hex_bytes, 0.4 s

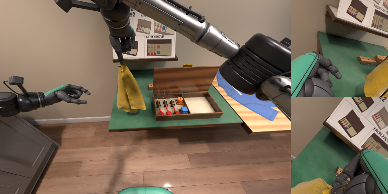R -89 176 385, 0 100 1, -7 -1 100, 0, tips 14 34 124, 18 46 124, 6 45 63, -10 43 56, -22 42 51. L -273 332 342, 87 49 7, 8 0 -100, 24, tips 15 -19 125, 15 -74 125, 6 -43 74, -10 -41 66, -22 -39 59. Base. Head 0 39. Camera 512, 0 69 72, 100 0 0

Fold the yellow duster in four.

800800800800800800FEF800800800800800800800800800800800800800800800800800800800800800BE2800800800800800800800800800800800800800800800800800800800800
